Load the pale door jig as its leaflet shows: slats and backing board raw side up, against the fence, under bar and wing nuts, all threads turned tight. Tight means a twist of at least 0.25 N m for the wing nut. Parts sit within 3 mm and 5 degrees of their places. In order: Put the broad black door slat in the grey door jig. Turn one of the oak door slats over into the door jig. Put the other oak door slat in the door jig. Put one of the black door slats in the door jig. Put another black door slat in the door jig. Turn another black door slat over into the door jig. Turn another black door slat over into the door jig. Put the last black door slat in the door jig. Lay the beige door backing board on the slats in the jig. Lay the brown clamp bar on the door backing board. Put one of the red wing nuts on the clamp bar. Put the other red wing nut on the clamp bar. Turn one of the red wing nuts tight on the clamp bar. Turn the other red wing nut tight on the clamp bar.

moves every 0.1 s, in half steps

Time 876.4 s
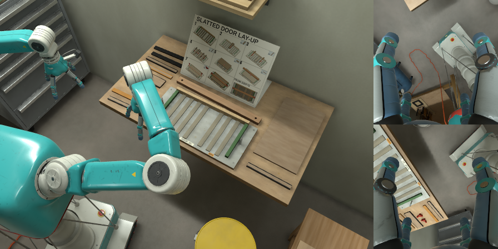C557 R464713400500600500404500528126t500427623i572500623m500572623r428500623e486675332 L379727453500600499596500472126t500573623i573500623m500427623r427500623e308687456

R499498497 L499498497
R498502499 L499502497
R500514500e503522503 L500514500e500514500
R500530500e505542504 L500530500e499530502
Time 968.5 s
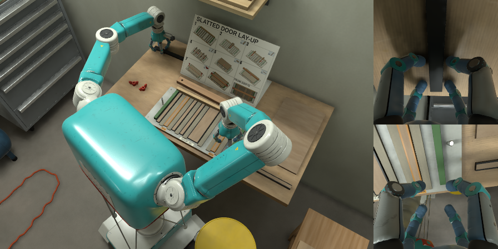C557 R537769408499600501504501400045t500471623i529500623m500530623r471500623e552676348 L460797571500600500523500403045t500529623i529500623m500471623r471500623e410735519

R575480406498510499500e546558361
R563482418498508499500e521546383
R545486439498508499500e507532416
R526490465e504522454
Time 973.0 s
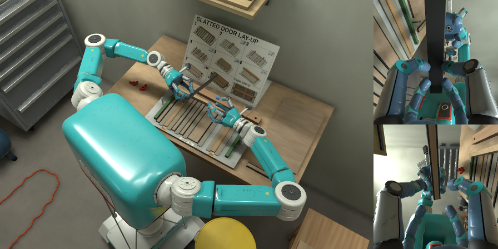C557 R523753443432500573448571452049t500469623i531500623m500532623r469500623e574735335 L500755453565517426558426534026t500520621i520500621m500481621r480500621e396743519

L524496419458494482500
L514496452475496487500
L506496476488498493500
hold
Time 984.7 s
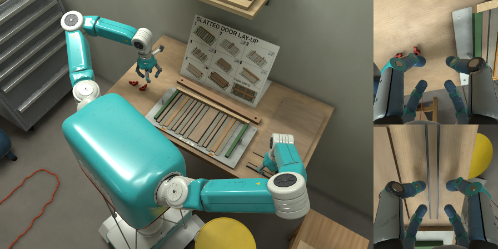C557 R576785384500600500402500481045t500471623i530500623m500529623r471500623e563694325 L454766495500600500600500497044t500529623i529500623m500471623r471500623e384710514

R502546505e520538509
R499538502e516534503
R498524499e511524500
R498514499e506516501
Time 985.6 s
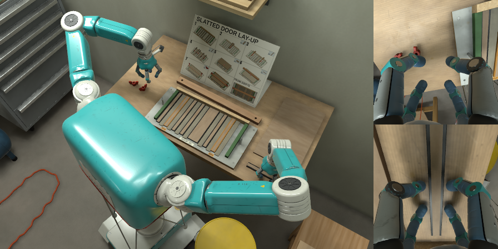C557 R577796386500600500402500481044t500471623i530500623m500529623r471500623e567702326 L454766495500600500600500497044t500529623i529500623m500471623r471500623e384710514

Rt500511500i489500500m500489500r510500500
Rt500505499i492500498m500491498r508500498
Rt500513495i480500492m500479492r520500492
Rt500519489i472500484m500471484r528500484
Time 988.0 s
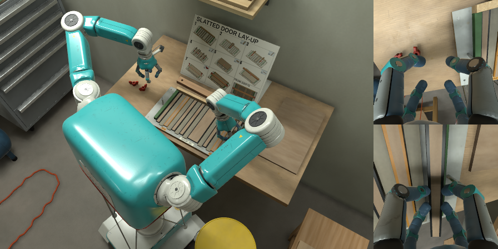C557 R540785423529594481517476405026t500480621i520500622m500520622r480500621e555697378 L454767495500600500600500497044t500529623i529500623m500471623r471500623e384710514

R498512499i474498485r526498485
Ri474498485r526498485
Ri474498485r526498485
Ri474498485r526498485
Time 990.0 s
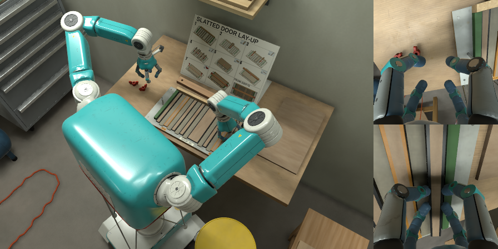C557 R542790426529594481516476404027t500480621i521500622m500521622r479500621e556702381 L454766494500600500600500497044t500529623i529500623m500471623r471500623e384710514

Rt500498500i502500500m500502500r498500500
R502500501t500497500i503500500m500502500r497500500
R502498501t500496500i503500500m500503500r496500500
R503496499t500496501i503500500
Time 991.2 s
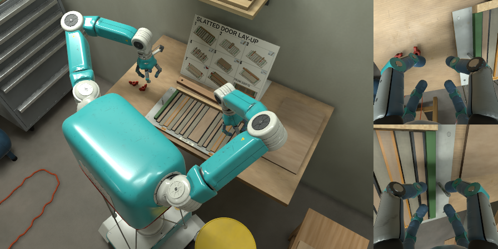C557 R548777426526595483517479404041t500473622i528500623m500528623r473500622e557697375 L454766495500600500600500497044t500529623i529500623m500471623r471500623e384710514

R590454497508500512500
R612478493509500515500m500502500e531514442
R625498492510500517500i501500500e532528451
R629510492512500518500m500501500
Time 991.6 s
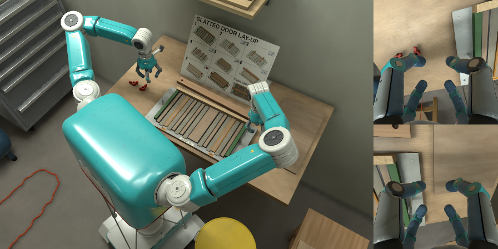C557 R573774426514599490519488403045t500471623i529500623m500529623r471500623e564699362 L454766495500600500600500497044t500529623i529500623m500471623r471500623e384710514

R629516492512500518500
R625516492511500515500
R609520494510500513500
R582526496509498510500
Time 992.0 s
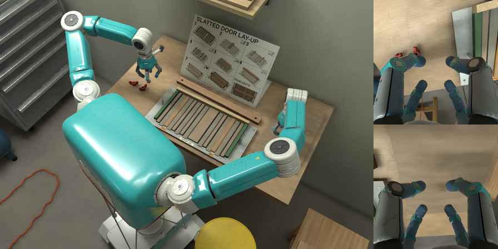C557 R598779425502600498520498402045t500471623i529500623m500529623r471500623e569710360 L454767495500600500600500497044t500529623i529500623m500471623r471500623e384710514

R546524498506498507500
R520518500
R504508500
hold
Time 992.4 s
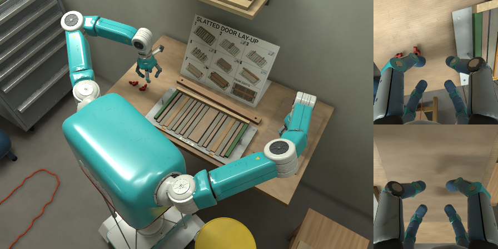C557 R602783425499600500521500402045t500471623i529500623m500529623r471500623e569716362 L454766495500600500600500497044t500529623i529500623m500471623r471500623e384710514

hold
hold
R498504499
R498516499
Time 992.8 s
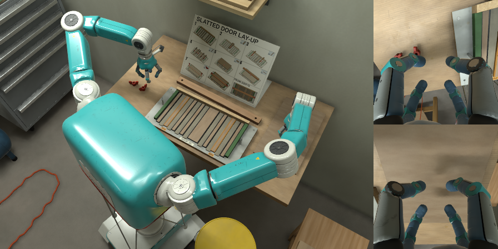C557 R602784425500600500520500402045t500471623i529500623m500529623r471500623e569716362 L454766495500600500600500497044t500529623i529500623m500471623r471500623e384710514

R499530497
R499538497
R500536500
R498528499
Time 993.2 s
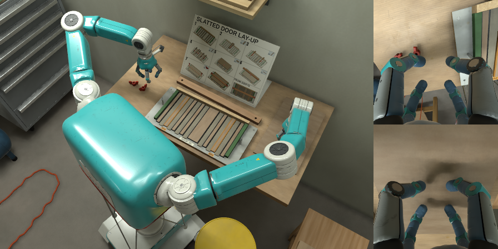C557 R602792425500600500520500402045t500471623i529500623m500529623r471500623e570720363 L454767495500600500600500497044t500529623i529500623m500471623r471500623e384710514

R500516500
R499508497
hold
hold
hold
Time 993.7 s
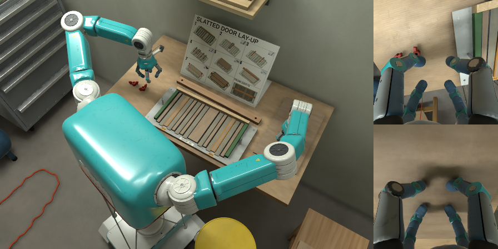C557 R602794425500600500520500402045t500471623i529500623m500529623r471500623e570721363 L454767495500600500600500497044t500529623i529500623m500471623r471500623e384710514

R498498499
R498502499
R498506499
R499510497
R496510494t500499501r499500501
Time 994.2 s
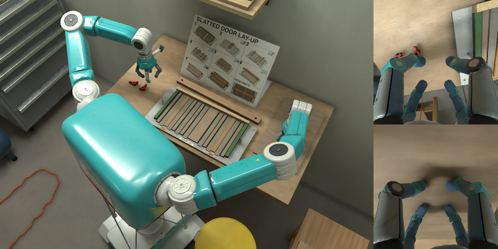C557 R602794425500600500520500402045t500471623i529500623m500529623r471500622e570721363 L453766495500600500600500497044t500529623i529500623m500471623r471500623e384710514

R490510487
R483510473i500500501
R476510459
R469510450r497500501
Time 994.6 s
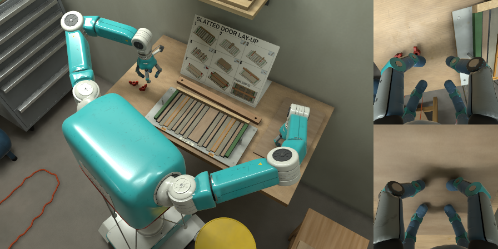C557 R599794420500600501520501402045t500470623i530500623m500529623r472500623e571719357 L454767495500600500600500497044t500529623i529500623m500471623r471500623e384710514

R466510447
R463510443m500501501r497500501
R464510441i499500500
R464510441r496500501
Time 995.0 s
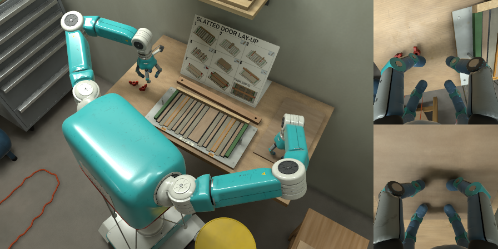C557 R592794409501600501520501402045t500470623i530500623m500528623r472500623e572715345 L454767495500600500600500497044t500529623i529500623m500471623r471500623e384710514

R463510443t500501500m500502500
R463510443
R464510441m500503501
R464510441r496500502
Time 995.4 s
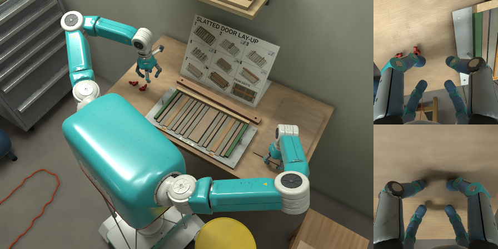C557 R585794399501600502520501402047t500470623i530500623m500530624r469500624e571712333 L454767495500600500600500497044t500529623i529500623m500471623r471500623e384710514

R464510441t500502500m500501500r501500500
R466510447i499500499m500499499
R470510453
R478500469i501500500m500499500
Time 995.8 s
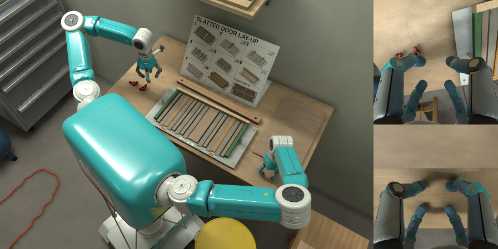C557 R578795388500600500520500402045t500471623i528500623m500530623r470500624e570712323 L454766495500600500600500497044t500529623i529500623m500471623r471500623e384710514

R486500481t500499499i501500500
R493502491t500499500
hold
hold
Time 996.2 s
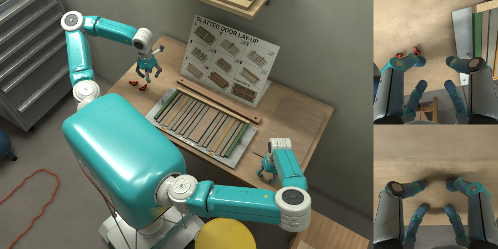C557 R577796387500600500520500402045t500470623i529500623m500529623r470500623e569712321 L454766495500600500600500497044t500529623i529500623m500471623r471500623e384710514

R498486499t500496500i504500501m500504500r496500500
R499472497t500487500i513500501m500513500r486500500
R504452495500496500500t500480500i521500501m500521500r479500500
R514442488499490502500t500475500i526500500m500526500r475500500
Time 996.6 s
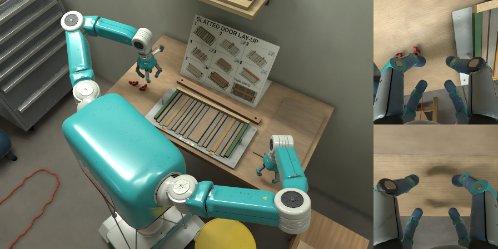C557 R578789386500600500523500403075t500455624i544500624m500544624r456500624e568710319 L454766495500600500600500497044t500529623i529500623m500471623r471500623e384710514

R538450473501476503500t500477500i527500499m500527499r474500499
R562464452500458504500t500482499
R584478436499444506500m500510499
R596488428499436508500
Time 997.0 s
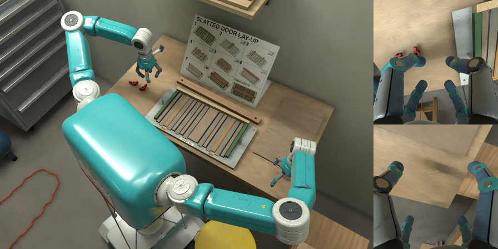C557 R590782377497600500548501412118t500434623i566500623m500565623r435500623e566709312 L454766495500600500600500497044t500529623i529500623m500471623r471500623e384710514

R599492425501432509500t500499500
R599492425501432507500r499500500e504508502
R594492427499434506500e507508514
R587492433500438504500
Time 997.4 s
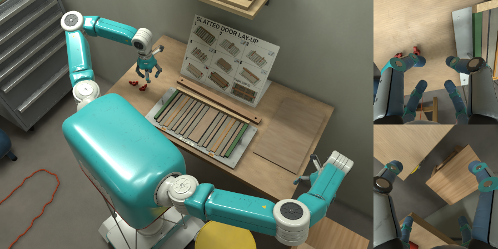C557 R615781359492600497587506451120t500433623i567500623m500566623r433500623e566712312 L454767495500600500600500497044t500529623i529500623m500471623r471500623e384710514

R566494448500454504500
R542494468499470502500
R520494484500484500500
hold
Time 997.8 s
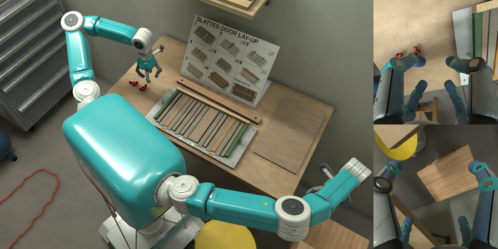C557 R623780353491599496595507469120t500433623i567500623m500566623r433500623e568714316 L454766495500600500600500497044t500529623i529500623m500471623r471500623e384710514

hold
R498498499
B500500501
B501500507
B503500520
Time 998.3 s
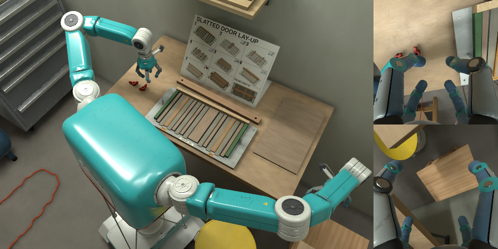C557 R623780354491600496595507469120t500433623i567500623m500566623r433500623e569714316 L453766495500600500600500497044t500529623i529500623m500471623r471500623e383710514

R499498502 B506500536
R498498504 L496498500 B508501548
R500498504 B509503558
R499498502 B510504565
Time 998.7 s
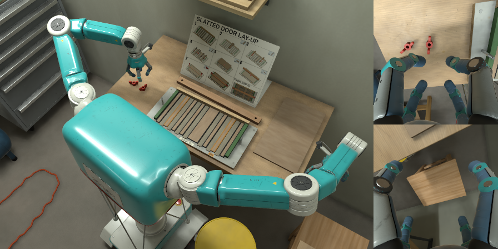C557 R628781377492600495598507480120t500433623i567500623m500566623r433500623e580714337 L443766497500600500600500508044t500529623i529500623m500471623r471500623e368710506

B511507565
R500498500 B512509564
R499498502 B512511560
B512513554
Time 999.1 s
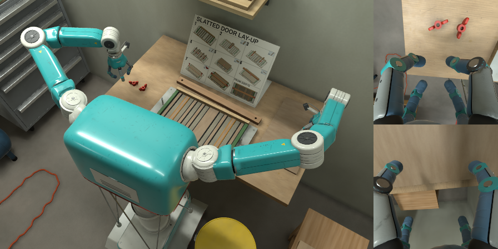C557 R628781429493600493600507506120t500433623i567500623m500566623r433500623e592714374 L419766497500600500594500534044t500529623i529500623m500471623r471500623e347710490

B510516544
R501498498 B509518533
B507520525
B505521513
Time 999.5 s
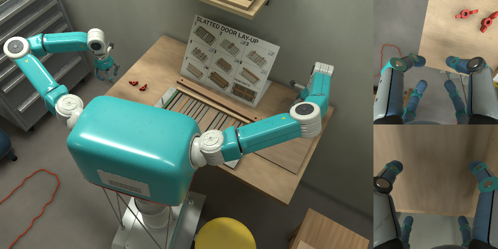C557 R624781457495599492598507519120t500433623i567500623m500566623r433500623e595714397 L407767496500600500589500546044t500529623i529500623m500471623r471500623e337710478

R501496494 L501496498
hold
hold
hold
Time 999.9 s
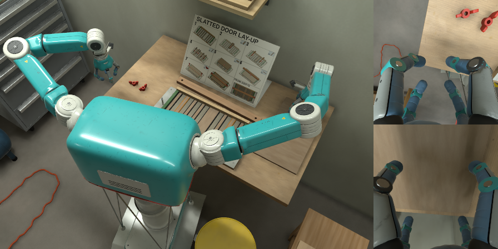C557 R624780456495600492598507519120t500433623i567500623m500566623r433500623e595714396 L407766495500600500589500546044t500529623i529500623m500471623r471500623e337710478

hold
hold
R500496496
hold
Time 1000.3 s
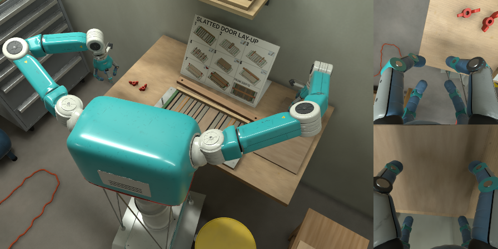C557 R623780457495600492598507520120t500433623i567500623m500566623r433500623e595714397 L406766495500600500588500547044t500529623i529500623m500471623r471500623e336710477

hold
hold
R502504505 B500500500
R507512514
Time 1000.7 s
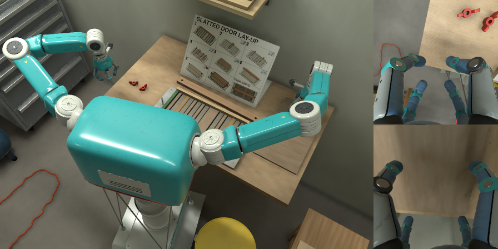C557 R624781458495599492598507520120t500433623i567500623m500566623r433500623e595715398 L406767495500600500588500547044t500529623i529500623m500471623r471500623e336710476

R511520524
R522532529 L503498503
R520538526 L505498504
R513534514 L503496497500502500500
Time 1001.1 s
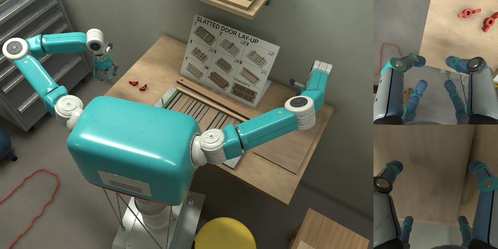C557 R627788464494599491598507520120t500433623i567500623m500566623r433500623e594720407 L406767495500600500588500547044t500529623i529500623m500471623r471500623e336710477

R506528507 L498496495
R499526506 L496498498500500500500
R497518503
R493508495
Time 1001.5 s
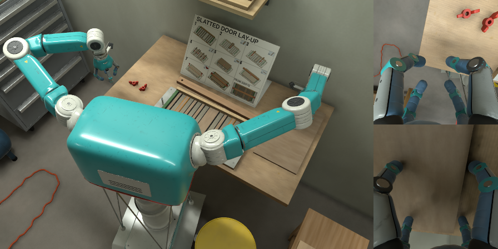C557 R628794465494599492598507520120t500433623i567500623m500566623r433500623e593724410 L407766496500600500589500546044t500529623i529500623m500471623r471500623e336710477

R488502486 L498496495
R483500478
R478498465
R473498456
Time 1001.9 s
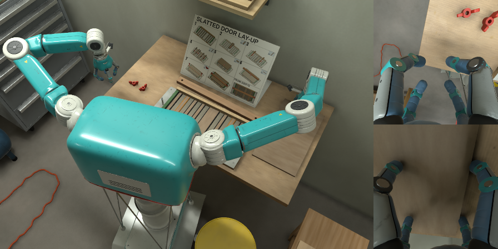C557 R625795461495600492598507520121t500433623i568500623m500568623r433500623e595721403 L406766495500600500589500546044t500529623i529500623m500471623r471500623e336710477

R469498450 L499498497
R467498449i499500501
R467498449i498500501
R467498449
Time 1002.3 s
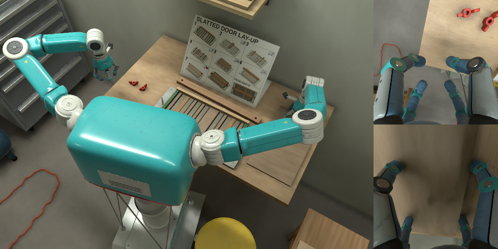C557 R618795450495600492598507520121t500433623i568500623m500568623r433500623e597717390 L406766495500600500589500546044t500529623i529500623m500471623r471500623e336710477

R467498449m500498501
R467498449
R467498449
R467498449
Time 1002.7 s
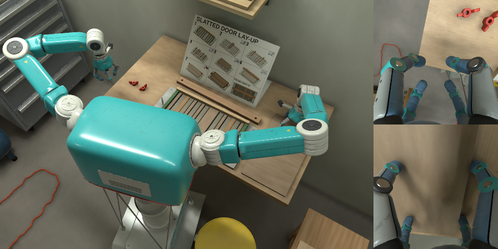C557 R611795440495600492598507520121t500433623i568500623m500567623r433500623e596714378 L406766495500600500589500546044t500529623i529500623m500471623r471500623e336710477

R467498449i497500500
R468498452
R472498458
R477496466
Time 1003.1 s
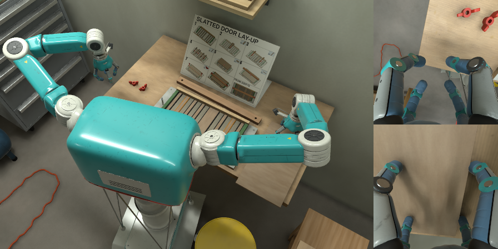C557 R604795429495600492598507520120t500433623i566500623m500567623r433500623e595712368 L406766495500600500589500546044t500529623i529500623m500471623r471500623e336710477

R485488479
R492476488m500498500
R499454497
R501438503i501500500m500500499
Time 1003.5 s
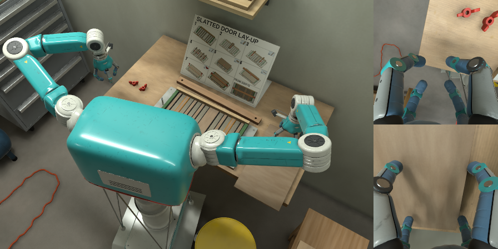C557 R602790426495600492598507520118t500433623i565500623m500565623r433500623e593711364 L406766495500600500589500546044t500529623i529500623m500471623r471500623e336710477

R503438503m500501500
R501450503m500502500
R500472500i501500500
R500490500
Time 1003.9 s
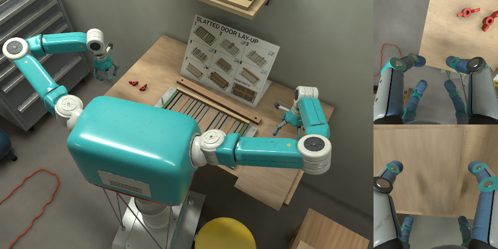C557 R603780427495600492598507520120t500433623i566500623m500567623r433500623e592710362 L406766495500600500589500546044t500529623i529500623m500471623r471500623e336710477

hold
hold
hold
hold
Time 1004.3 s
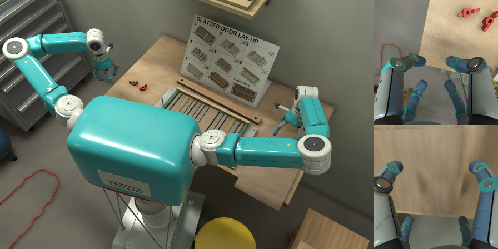C557 R603780427495600492598507520120t500433623i567500623m500567623r433500623e592710362 L406766495500600500589500546044t500529623i529500623m500471623r471500623e336710477

R482494507500512500500t500509500i491500500m500492500r509500500
R460488518501526498500t500512500i488500500m500488500r513500500
R429478533502544496500t500511500i488500500m500488500r512500500
R405472544502560494500t500507500i488500500m500489500r512500500
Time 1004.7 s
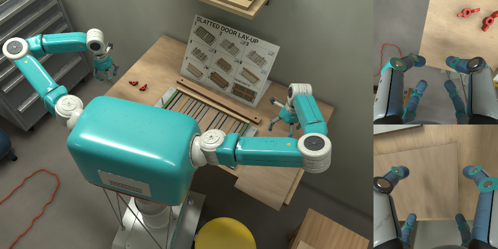C557 R594778431495600493600506501099t500444623i556500623m500557623r444500623e593710364 L406766495500600500589500546044t500529623i529500623m500471623r471500623e336710477

R391470552502570494500t500504500i488500500m500488500r513500500
R386470554503576493500t500504500i488500500m500488500r512500500e506488557
R383468555503576493500t500505500i488500500m500488500r512500500e504484571
R383466555505576493500t500507500i488500500m500488500r512500500
